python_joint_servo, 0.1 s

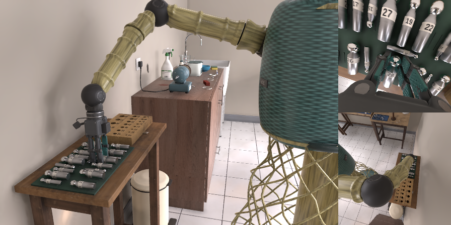R joints 108 16 42 86 124 46 67, 806 -20 30, -3 13 -99, -32 -94 -11, 30. Torso joints 693. Camera 631 942 510, -9 -95 -31, -100 9 0
arm.servo_j([1.886, 0.272, 0.727, 1.509, 2.170, 0.800, 1.169])
arm.gripper.move(0.030)
torso.move(0.693)

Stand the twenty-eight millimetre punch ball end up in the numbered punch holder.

arm.servo_j([1.887, 0.272, 0.726, 1.511, 2.168, 0.796, 1.172])
arm.gripper.move(0.000)
